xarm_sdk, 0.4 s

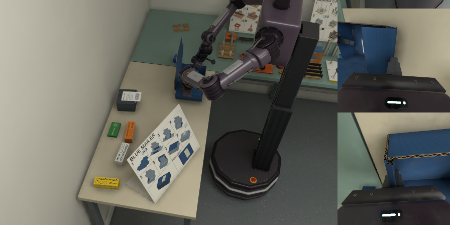R 491 -157 848, 37 5 -93, -15 99 0, 9. L 448 124 922, 7 -37 -93, -13 92 -38, 0. Base. Camera 140 1502 2382, 19 -62 -76, -95 -30 0
right.set_servo_cartesian([491.5, -157.0, 848.4, -179.8, 21.7, -171.6])
right.set_gripper_position(66)
left.set_servo_cartesian([448.0, 123.6, 921.6, -157.8, 0.7, -171.4])
left.set_gripper_position(0)
base.move(0.0, 0.0, 0.0)

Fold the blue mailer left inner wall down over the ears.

right.set_servo_cartesian([491.0, -157.4, 848.6, -179.9, 21.9, -171.0])
right.set_gripper_position(34)
left.set_servo_cartesian([455.5, 105.3, 933.4, -157.7, 5.0, -171.6])
left.set_gripper_position(309)
